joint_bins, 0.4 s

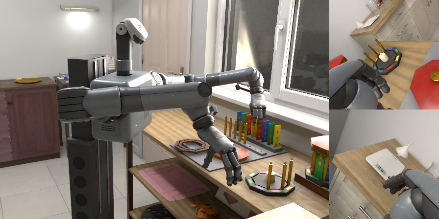R joints 47 103 -36 119 -107 77 -111, 499 -328 227, 0 0 -100, 85 -53 0, 96, tips 17 -13 122, 29 106 123, 6 107 125, -18 107 121. L joints 36 75 -19 85 113 -84 -58, 567 389 175, 1 -3 -100, -31 95 -3, 29, tips 17 -24 124, 26 -69 125, 6 -69 124, -13 -40 67. Torso joints 609. Base. Camera 601 -1248 665, -28 92 -27, 96 29 2

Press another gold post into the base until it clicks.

128 128 128 128 128 128 128 255 128 128 128 128 128 128 128 128 128 128 128 128 112 141 142 104 140 102 84 75 128 128 128 128 128 128 128 128 128 128 128 128 128 128 128 128
